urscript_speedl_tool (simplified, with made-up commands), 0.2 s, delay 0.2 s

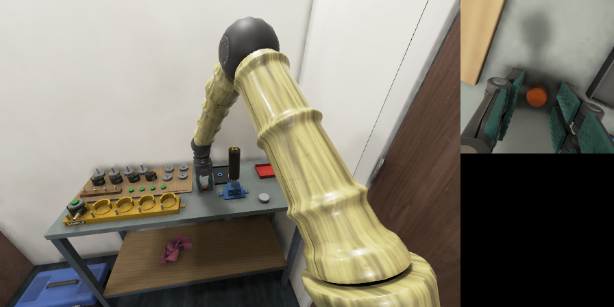R -125 595 696, 0 100 0, 96 0 28, 40. Head -25 31. Camera 618, 0 51 86, 100 0 0

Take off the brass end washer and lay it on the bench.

speedl(in_tool([-0.028, 0.013, -0.196, 0.00, 0.00, 0.00]), a=5)
rq_move(164)
set_head([0.00, 0.00])
